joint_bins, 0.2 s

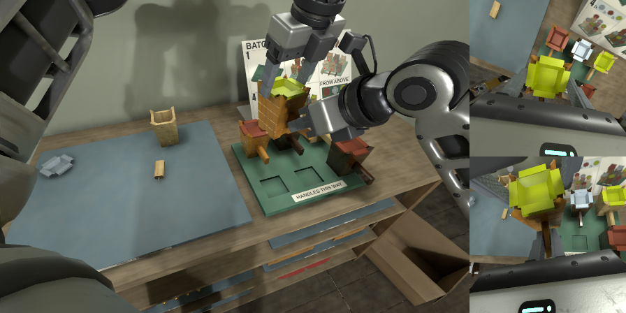R joints 57 11 -48 106 51 -84 13, 471 76 1089, 37 60 -71, 83 -55 -2, 13. L joints 114 22 -100 82 -81 99 -66, 504 125 1144, 13 21 -97, 83 -55 -1, 77. Torso joints 463. Base. Head 26 45. Camera 113 36 1338, 63 32 -71, 45 -90 0

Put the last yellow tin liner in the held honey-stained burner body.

128 128 128 128 128 128 128 0 127 128 127 129 127 127 129 169 128 128 128 128 128 128
